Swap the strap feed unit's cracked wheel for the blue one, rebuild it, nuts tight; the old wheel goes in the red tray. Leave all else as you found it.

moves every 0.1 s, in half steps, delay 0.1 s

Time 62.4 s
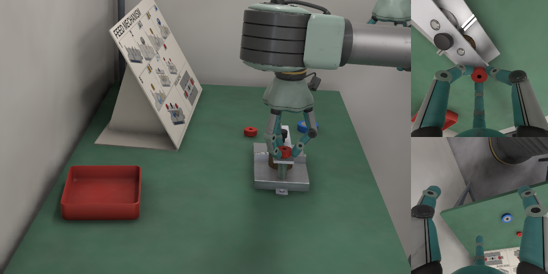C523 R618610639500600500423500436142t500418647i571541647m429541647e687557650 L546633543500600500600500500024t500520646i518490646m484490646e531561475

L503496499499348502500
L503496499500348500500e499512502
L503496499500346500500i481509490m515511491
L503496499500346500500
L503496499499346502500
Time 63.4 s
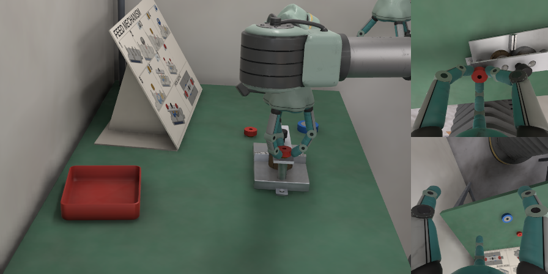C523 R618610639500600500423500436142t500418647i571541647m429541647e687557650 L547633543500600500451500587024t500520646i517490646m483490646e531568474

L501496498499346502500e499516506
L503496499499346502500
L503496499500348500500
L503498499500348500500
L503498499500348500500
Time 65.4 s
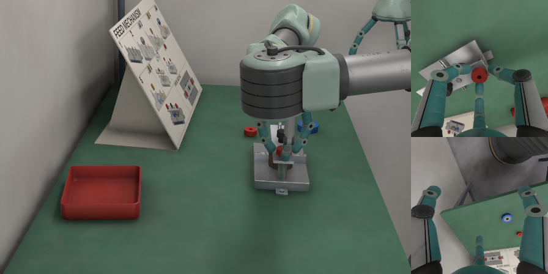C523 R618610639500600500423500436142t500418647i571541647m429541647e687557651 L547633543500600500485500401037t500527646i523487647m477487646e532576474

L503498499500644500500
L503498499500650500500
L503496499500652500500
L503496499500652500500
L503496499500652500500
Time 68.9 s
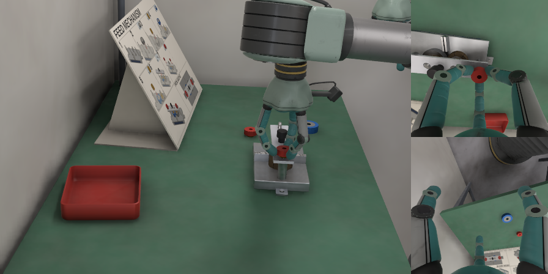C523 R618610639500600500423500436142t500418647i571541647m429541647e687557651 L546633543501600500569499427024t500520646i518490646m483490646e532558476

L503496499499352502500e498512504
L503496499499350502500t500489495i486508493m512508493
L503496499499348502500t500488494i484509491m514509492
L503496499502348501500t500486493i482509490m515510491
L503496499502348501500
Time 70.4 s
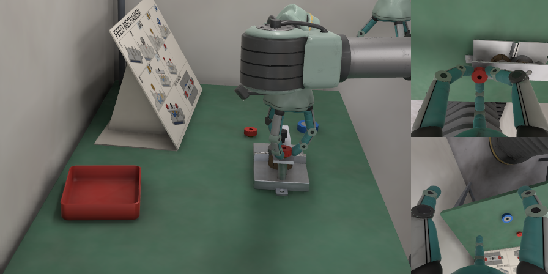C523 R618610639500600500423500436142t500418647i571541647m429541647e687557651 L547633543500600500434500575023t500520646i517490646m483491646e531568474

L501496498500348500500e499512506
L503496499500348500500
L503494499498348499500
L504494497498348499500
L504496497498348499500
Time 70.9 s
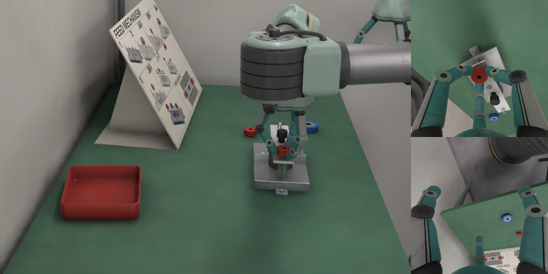C523 R618610639500600500423500436142t500418647i571541647m429541647e687557650 L546633543500600500402500480023t500519645i517490646m483490646e531572474

L504496497499348502500
L504496497499346502500
L504494497500346500500t500493497i492506496m509505496
L504494497500348500500t500501500i499500500m500501500
L503496499500372500500t500502500i501499500m499499500
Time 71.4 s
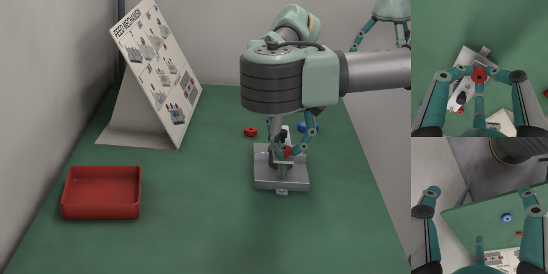C523 R618610639500600500423500436142t500418647i571541647m429541647e687557650 L546632543500600500468500405025t500520646i518489646m483490646e532576474

L503496499500418500500t500503500i502499500m498499500
L503496499500460500500t500503500i503498500m497499500
L503498499500486500500
hold
Lt500502500m498499500
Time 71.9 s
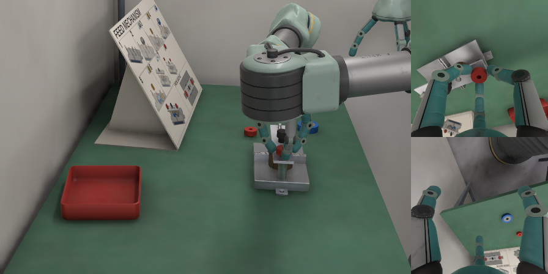C523 R618610639500600500423500436142t500418647i571541647m429541647e687557650 L546632543500600500504500400033t500524646i522487646m479488646e532578474

Li501500500m498499500
L503496499500508500500t500502501e498490504
L503496499500546500500i501500500
L502496501500592500500t500501501
L503498499500628500500
L502498501500644500500
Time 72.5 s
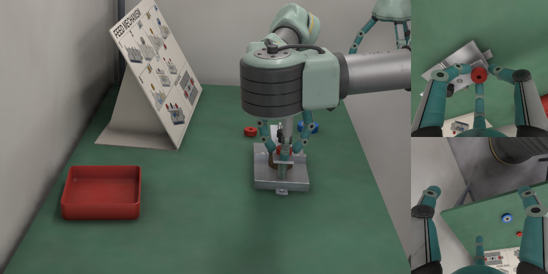C523 R618610639500600500423500436142t500418647i571541647m429541647e687557650 L546632543500600500476500403037t500527647i523487647m477487646e532575474

L503496499500648500500
L503496499500650500500
L503496499500652500500
L504498500500652500500
L503498499500652500500
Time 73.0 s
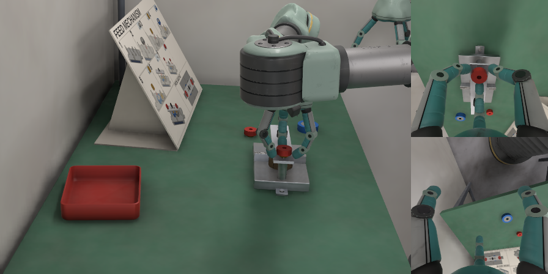C523 R618610639500600500423500436142t500418647i571541647m429541647e687557650 L546632543500600500405500470037t500527647i523487647m477487646e531572474

L503496499500652500500e497478505
L503496499500652500500
L502496501500652500500
L503498499500652500500
L503498499500652500500
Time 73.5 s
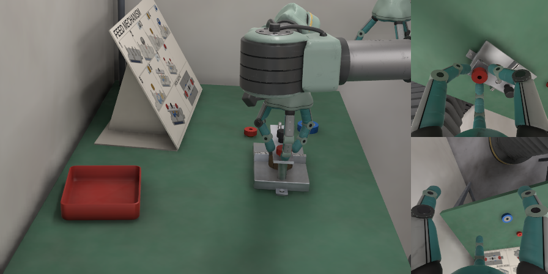C523 R618610639500600500423500436142t500418647i571541647m429541647e687557651 L546632543500600500426500567037t500527647i523487647m477487646e531568475

L503498499500652500500
L503496499500652500500e499478506
L504496500501654498500
L503496499501654498500
L502498501500652500500
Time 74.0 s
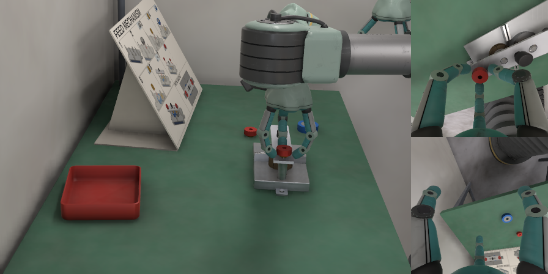C523 R618610639500600500423500436142t500418647i571541647m429541647e687557651 L546632543500600500521500598037t500527647i523487647m477487646e531564475

L502498501500652500500
L503496499500652500500
L503496499500652500500
L503496499500652500500e500480509
L503496499500652500500
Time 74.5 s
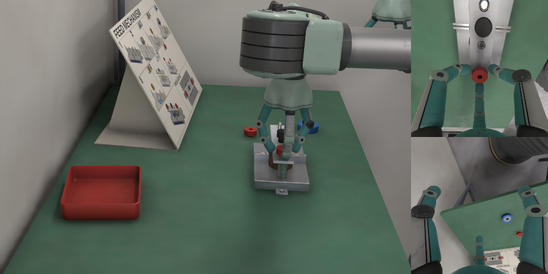C523 R618610639500600500423500436142t500418647i571541647m429541647e687557651 L546632543500600500595500531037t500527647i523487647m477487646e531561475

L503498499500652500500
L503496499501652498500t500495500i496502500m503502500
L503498499501652498500t500494500m504502500
L503498499500644500500t500494500i496502500m504502500e501478512
L503496499500606500500t500495500i496503500m504502500
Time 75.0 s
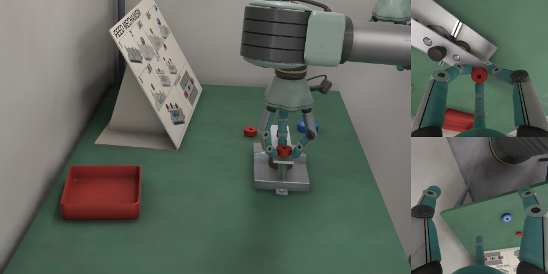C523 R618610639500600500423500436142t500418647i571541647m429541647e687557651 L546632543500600500575500434029t500522647i520488647m480488646e532558476

L502496501500562500500t500499500i499501500m504502500
Lt500494497i494504497m506503497
Lt500488494i487509493m513507493
hold
L503496499m511507494
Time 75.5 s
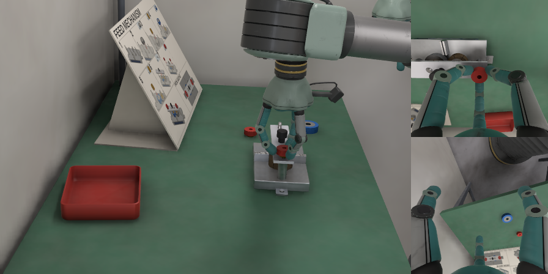C523 R618610639500600500423500436142t500418647i571541647m429541647e687557650 L546632543501600500546500411024t500520647i518489646m483490646e532556476

L503496499499474502500
L503496499499430502500
L503496499499388502500
L503496499500362500500
L503496499502352501500i486506493
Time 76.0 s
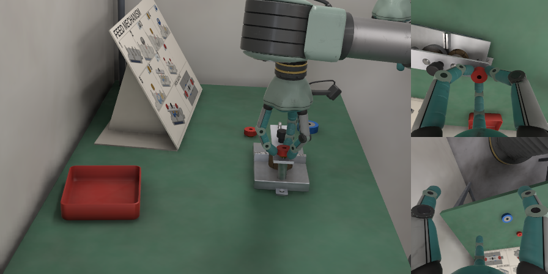C523 R618610639500600500423500436142t500418647i571541647m429541647e687557650 L546632543500600500576500435024t500520646i518490646m483489646e532558476

L502496501502348501500t500488494i484507492m511509493
L502496501499348502500t500486493i483508491m513510492
L502496501500348500500t500484493i481509490m515511491
L503496499500348500500i482510490e499512506
L503496499500346500500t500485493
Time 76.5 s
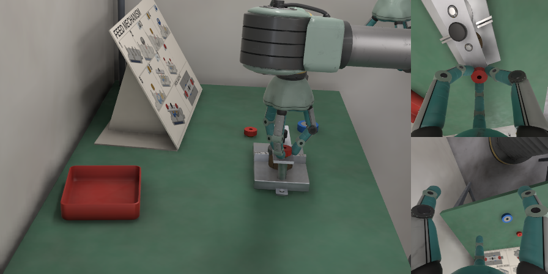C523 R618610639500600500423500436142t500418647i571541647m429541647e687557650 L547632543500600500595500531023t500520646i517490646m483490645e531562475

L503496499500346500500
L501496498500346500500
L501496498499348502500
L503496499499348502500
L503496499499348502500
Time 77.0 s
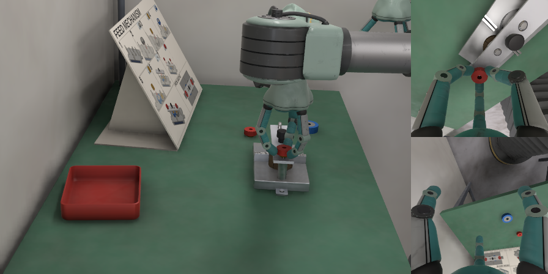C523 R618610639500600500423500436142t500418647i571541647m429541647e687557650 L546632543500600500520500598023t500520646i517490646m483490645e531565475

L503496499500348500500
L503496499500348500500e498514504
L503496499500346500500
L503496499500346500500
L503496499500346500500
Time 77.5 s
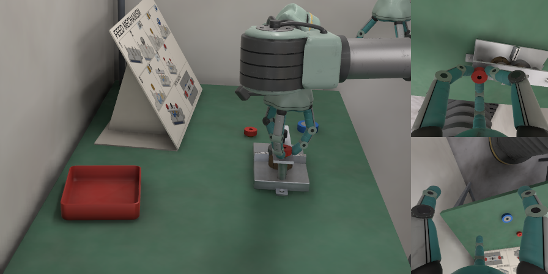C523 R618610639500600500423500436142t500418647i571541647m429541647e687557651 L546632543500600500426500567023t500520646i517490646m483490645e531569474

L503496499500348500500
L503496499500348500500
L503494499500348500500
L503494499500348500500e499512506
L503494499500348500500
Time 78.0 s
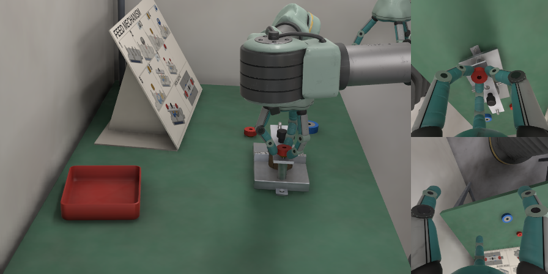C523 R618610639500600500423500436142t500418647i571541647m429541647e687557651 L546632543500600500405500469023t500519646i517490646m483490645e531573474

L503492499500346500500
L503492499500346500500
L503494499500346500500
L503496499500372500500
L503496499500418500500
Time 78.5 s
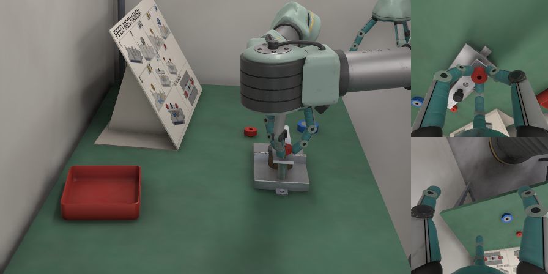C523 R618610639500600500423500436142t500418647i571541647m429541647e687557650 L546632543500600500479500402023t500520646i517490646m483490645e532576474

L503496499500460500500
hold
Lt500489495i489507494m509508495
hold
L503496499500502500500
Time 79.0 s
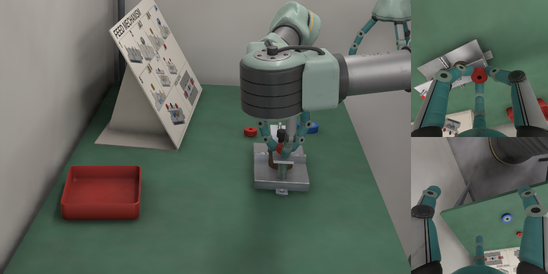C523 R618610639500600500423500436142t500418647i571541647m429541647e687557650 L546631543500600500505500400024t500520646i517490646m482490646e532577474

L502488501500518500500m510508495
L500478500500536500500
L493466497500554500500
L481460489500566500500
L451464477500574500500
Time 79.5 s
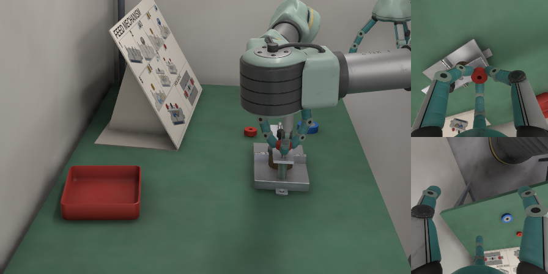C523 R618610639500600500423500436142t500418647i571541647m429541647e687557650 L546628543500600500486500401024t500520646i517489646m482490646e532574474

L422478463500578500500t500488494i487509493m513509493
L400500455500580500500t500486494i485510492m514510492
L392522452500580500500t500485493i484511491m516511491
L396546453500580500500
L408566457499580502500
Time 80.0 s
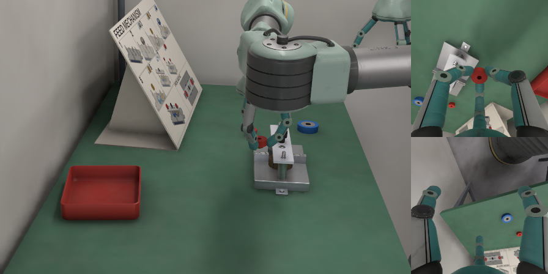C523 R618610639500600500423500436142t500418647i571541647m429541647e687557650 L529627536501600500437501422024t500519646i517490646m482490646e534571465

L429582467501580503500
L450586474501578503500
L472576485501572503500
L486562491499562502500e497510512
L497546496499544502500
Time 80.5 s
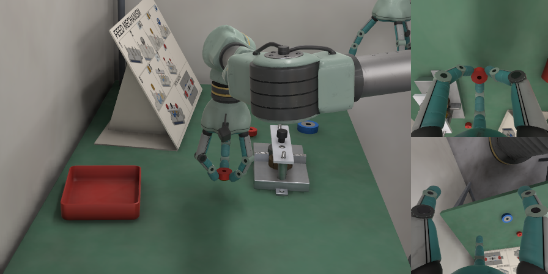C523 R618610639500600500423500436142t500418647i571541647m429541647e687557650 L516643530500600500407500464024t500519646i517490646m483491645e535575463

L500532500
L503520499t500489495i489508494m510507495
L503514499
hold
Lt500492497i492506496m508506497
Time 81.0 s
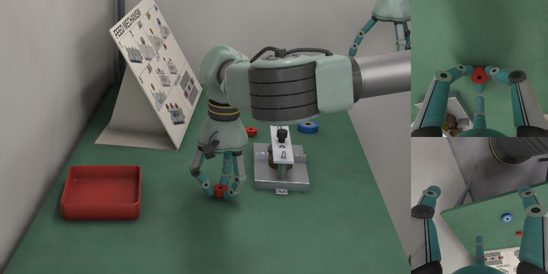C523 R618610639500600500423500436142t500418647i571541647m429541647e687557651 L516649530500600499402500478024t500520646i517490646m482490646e534575464

Lt500497499i497502499m503502499
Lt500501500i501500500m499500500
Lt500502500i502499500m498499500
L503496499t500503500i502499500m497499500
Lt500504500i503498500m496498500
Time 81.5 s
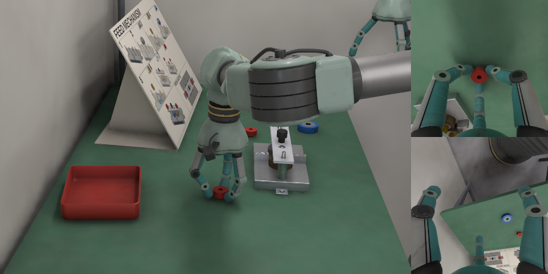C523 R618610639500600500423500436142t500418647i571541647m429541647e687557651 L516650530500600500402500478029t500522647i520488646m480489646e534575464

Lt500507500i506497500m494497500
Lt500506500m495497500
hold
hold
hold
L504496502
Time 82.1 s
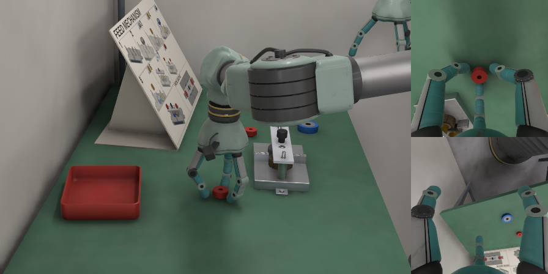C523 R618610639500600500423500436142t500418647i571541647m429541647e687557650 L516650530500600500402500478043t500530647i526485646m474486646e534575464

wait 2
L502482501
L504468500
L505444503500502500500
L511428505t500497500i498501500m502501500
L520410518t500496499i495502499m505502499
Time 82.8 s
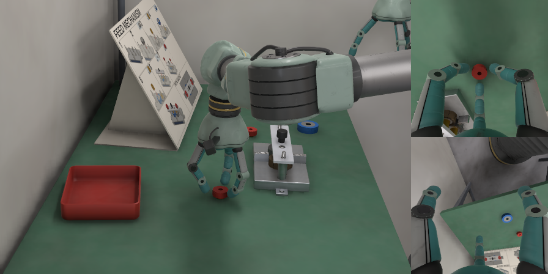C523 R618610639500600500423500436142t500418647i571541647m429541647e687557650 L516645530500600500402500479043t500530647i526485646m474486646e534573463

L534402531500502500500t500498500i498501500m502501500
L550404550t500495498i494503498m506503498
L563414563500504500500t500500501i501500501m499499501
L573430574t500501501
L580444579
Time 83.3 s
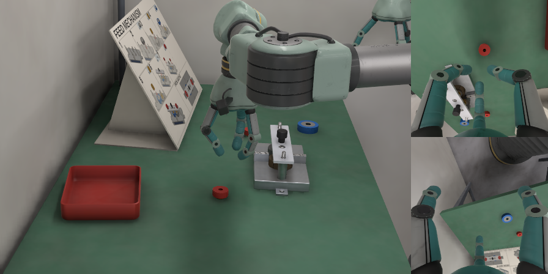C523 R618610639500600500423500436142t500418647i571541647m429541647e687557650 L524627538500600500402500480034t500525646i522488646m478487646e532568470

L584458584500502500500t500501500
L585468586
L586480585501502498500
L582490580501504498500
L567504565
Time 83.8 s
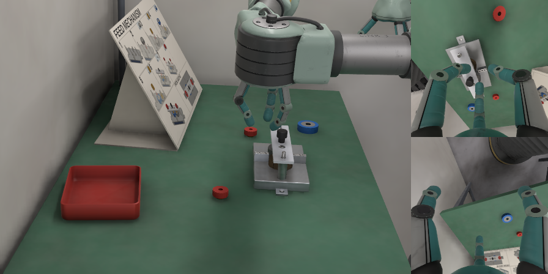C523 R618610639500600500423500436142t500418647i571541647m429541647e687557650 L540620555500600500402500481038t500527647i523487647m477486647e530567487

L548512544
L528512526
hold
hold
hold
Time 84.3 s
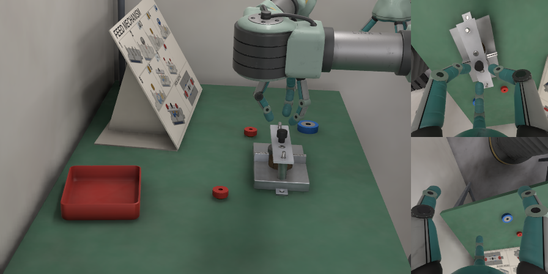C523 R618610639500600500423500436142t500418647i571541647m429541647e687557650 L547622563500600500402500483038t500527647i523487647m477486647e530569495

hold
L503510499
L503520499
L503530499
L503532499
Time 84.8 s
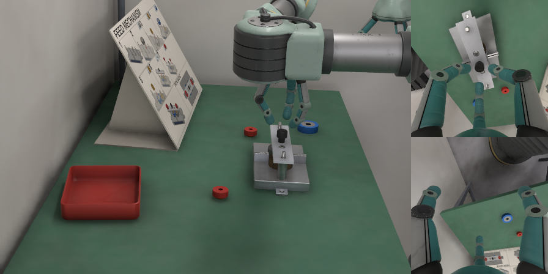C523 R618610639500600500423500436142t500418647i571541647m429541647e687557650 L548625563500600500402500483038t500527647i523487647m477486647e530570495

L503532499
L503526499t500496500i496502500m504502500
L503520499t500488500i489506500m510506500
L503514499t500488500m510506500
L501508498t500494498i493504497m507504497
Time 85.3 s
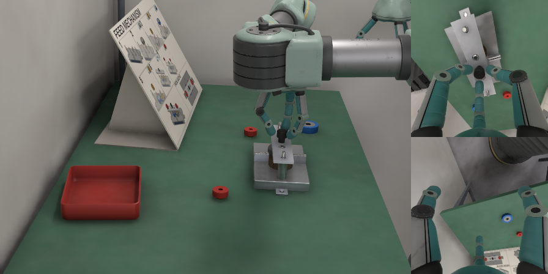C523 R618610639500600500423500436142t500418647i571541647m429541647e687557650 L548631563500600500402500483020t500518647i516491647m484490647e530574495

Lt500488494i484509491m515509491
Lt500483490i477513485m521512486
L503498499t500486494i482511490m516509491
Lt500487494i483511490
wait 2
L503488499
L503478499e499482506
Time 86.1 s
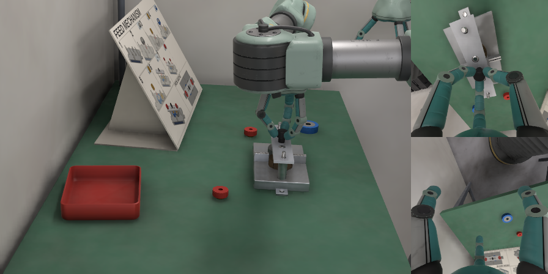C523 R618610639500600500423500436142t500418647i571541647m429541647e687557650 L547631563500600500402500483016t500516646i514492646m486492645e530574494

L503460499
L506448501
L530444507
L559450515t500485492i481513487m518510489
L588468524t500483490i478514485m521511487
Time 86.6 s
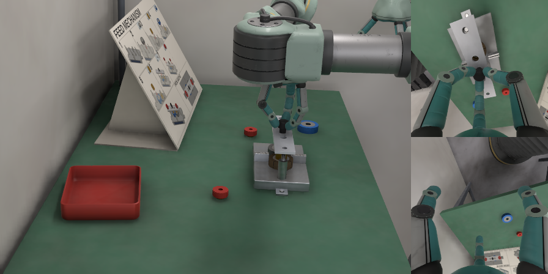C523 R618610639500600500423500436142t500418647i571541647m429541647e687557650 L549624563500600500402500483016t500516646i514492646m486492645e530569497

L604488529t500481489i476515483m523513485
L609510531
L610528529
L603548526
L591564523
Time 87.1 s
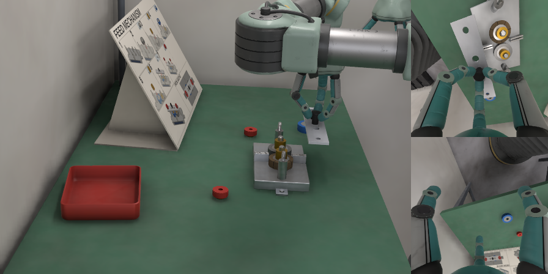C523 R618610639500600500423500436142t500418647i571541647m429541647e687557650 L569624569500600500402500483015t500515645i514492646m487492645e532572512

L574578517
L554582512
L534574507
L519562502
L509546500
